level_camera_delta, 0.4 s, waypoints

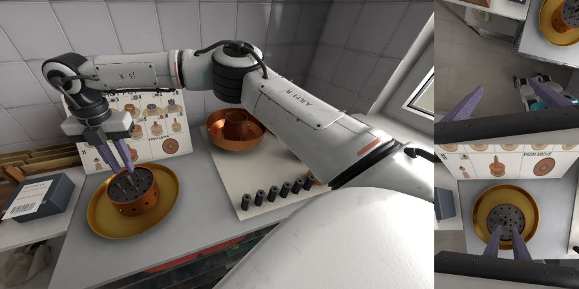R -266 355 321, 0 100 1, 99 0 15, 26. L -390 239 -68, 0 100 0, 77 0 64, 128. Base. Head -40 40. Camera 1367, 0 64 77, 100 0 0

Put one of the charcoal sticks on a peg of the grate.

R571459493499497500511 L500500500 B500500500
